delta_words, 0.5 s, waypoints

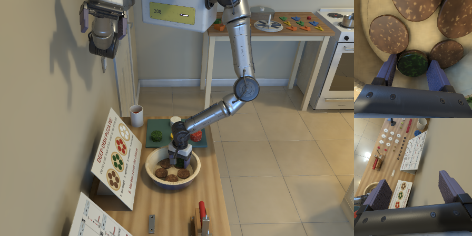R -199 317 828, 4 70 -71, -85 -35 -40, 94. L 23 1011 1021, 0 100 0, -88 0 47, 61. Base. Camera 1044, 1 60 80, 100 -1 0

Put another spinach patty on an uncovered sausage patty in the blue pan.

L left 20 up 63 away 13 ccw 5 open 8 B500500500
